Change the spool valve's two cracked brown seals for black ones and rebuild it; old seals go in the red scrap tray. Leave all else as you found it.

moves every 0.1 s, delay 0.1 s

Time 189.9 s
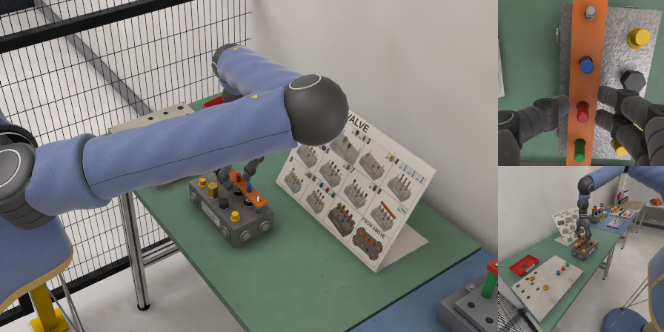C539 R491769572500600500417500444026t500477676i515526678m485526678e523647476

hold
Rt500509497i500492498m500492498
Rt500499500i500499500m500499500
Rt500499500i500502500m500502500
Rt500498500i500503500m500503500
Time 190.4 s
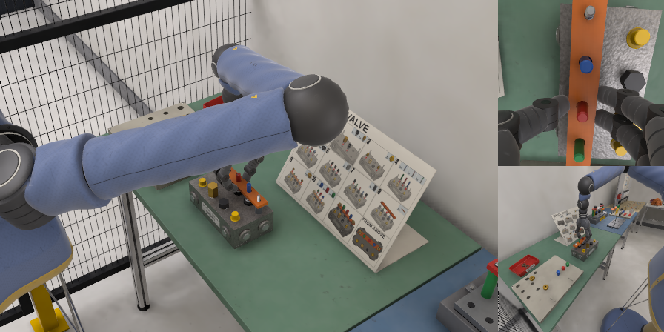C539 R491769572500600500417500444029t500475676i515527678m485527678e523647476

Rt500497500i500504500m500504500
Ri500504500m500504500
Rt500497500i500501500m500502500
Rt500497500
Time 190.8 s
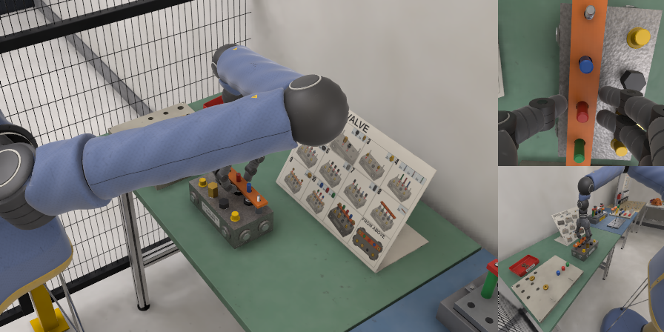C539 R491769572500600500417500444036t500472676i515531678m485531678e523647476

R499495500t500495500i500501500m500501500
R499488500e498494496
R498477501t500497500i500502500e495487496
R496467503e494483496
